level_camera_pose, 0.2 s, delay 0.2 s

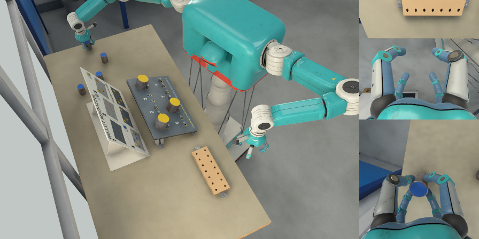R -532 1252 1330, 1 96 27, -9 27 -96, 29, tips 0 -20 121, 21 0 122, 0 23 122, -21 0 122. L 287 1087 567, 0 100 -1, -94 1 35, 70, tips 0 42 123, 42 0 123, 0 -42 123, -42 0 123. Base. Camera 1303, 0 84 54, 100 0 0
R367813583501596527491527404029t500500500i500500500m500500500r500500500 L572772392500600499406501535070t500500500i500500500m500500500r500500500 B500500500

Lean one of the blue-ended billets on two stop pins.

R379802576501596529489529405015t500529480i461500468m500459467r540500467 L572772392500600499406500535070
